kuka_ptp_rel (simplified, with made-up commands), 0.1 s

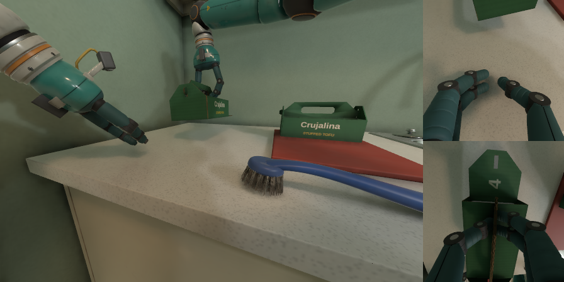R joints 117 55 -79 48 -83 106 -24, 622 -306 132, -8 -7 -99, -73 -68 11, 0, tips 0 -6 145, 12 11 146, -12 8 142. L joints 64 15 -17 109 -128 95 -100, 502 -62 40, 24 -66 -72, -94 -34 -1, 13, tips 0 15 145, 12 -15 147, -12 -14 146. Torso joints 427. Base. Head -31 14. Camera 182 -48 101, 83 -50 -25, -52 -86 0

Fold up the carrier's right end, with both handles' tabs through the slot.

R: PTP_REL {A1 0.31, A2 -1.26, A3 0.12, A4 -0.38, A5 -0.82, A6 -0.50, A7 -9.05}
R: GRIP(0.1)
L: PTP_REL {A1 -0.30, A2 0.32, A3 0.20, A4 0.41, A5 0.29, A6 0.20, A7 0.09}
L: GRIP(13.2)
